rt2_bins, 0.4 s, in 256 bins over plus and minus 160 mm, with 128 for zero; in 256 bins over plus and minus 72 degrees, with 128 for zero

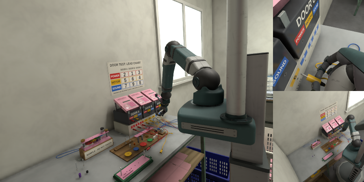R 507 -330 75, 60 27 -75, -20 -86 -47, 1, tips 19 35 107, 21 56 108, 7 46 62. Camera -76 733 527, 58 -79 -18, -81 -57 -10

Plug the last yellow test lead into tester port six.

0 129 129 113 134 139 136 255 128 128 128 128 128 128 128 128 128
